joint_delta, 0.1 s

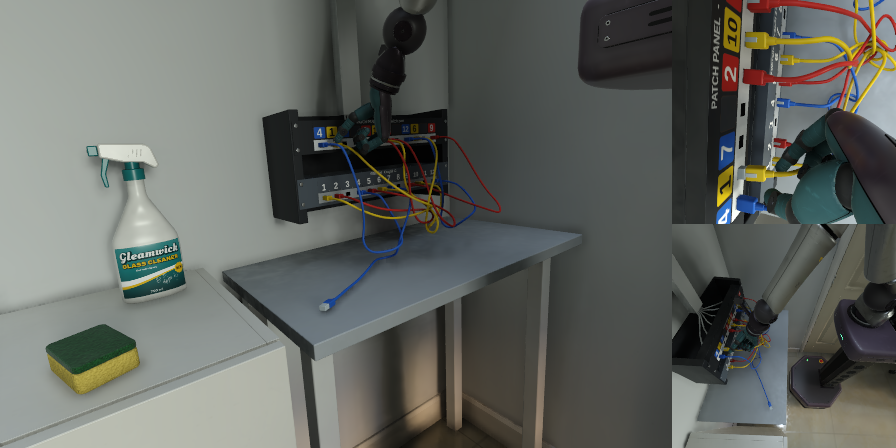R joints -14 40 -1 110 149 1 -14, 590 139 1043, 65 59 -48, -5 -60 -80, 8, tips 15 31 125, 16 63 126, 6 43 75, -10 40 66, -22 39 59. Torso joints 848. Base. Camera -40 586 1031, 82 -53 -20, -56 -83 -8

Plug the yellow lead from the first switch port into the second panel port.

R323514357472403401650501t500500500i500500500m500500499r500500500l500500500 B500500500
